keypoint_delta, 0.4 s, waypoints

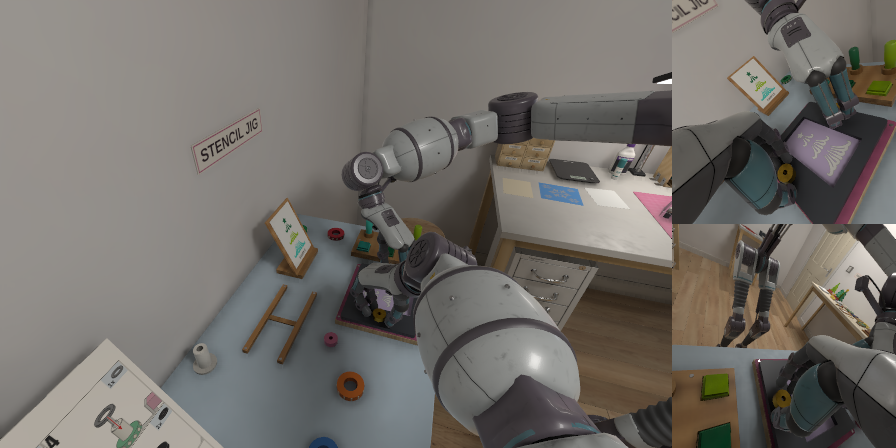R 146 574 641, 0 100 -1, 55 -1 -83, 32, tips 21 32 154, 34 84 154, 9 84 154. L 100 575 493, 1 100 0, 73 -1 -69, 32, tips 21 -32 153, 34 -84 155, 9 -84 155. Base. Camera 625, 0 57 82, 100 -1 0

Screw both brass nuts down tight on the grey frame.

R499500499487500487517499518t500500500i500500499m500500500 L502499501503501520489500479t500500500i500500500m500500500 B500500500
